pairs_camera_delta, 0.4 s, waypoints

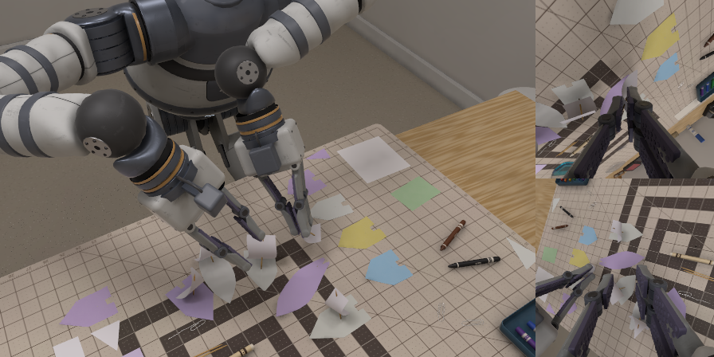R -33 82 634, 54 60 59, -59 77 -24, 30. L 46 63 722, 35 88 32, 91 -25 -32, 5. Camera 627, 0 -72 -69

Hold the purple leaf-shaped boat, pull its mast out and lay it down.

R: position x=+0 y=+0 z=+0 | L: position x=-5 y=-6 z=+15 rotation rx=+4.1 ry=+16.3 rz=+4.3 grip=-5
